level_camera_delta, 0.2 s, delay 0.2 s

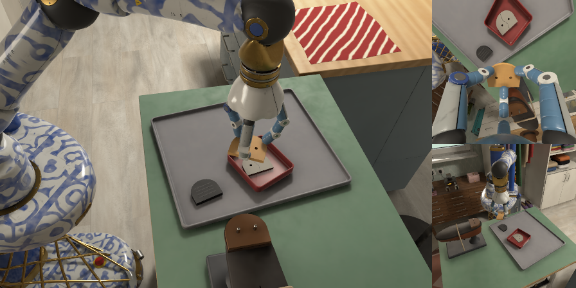R 71 534 462, 0 100 1, 67 1 -74, 42, tips 0 -28 146, 26 15 147, -26 15 147. Camera 741, 1 76 65, 100 -2 0

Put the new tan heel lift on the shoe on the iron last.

R491488404499465500485t500509497i487493495m513493495
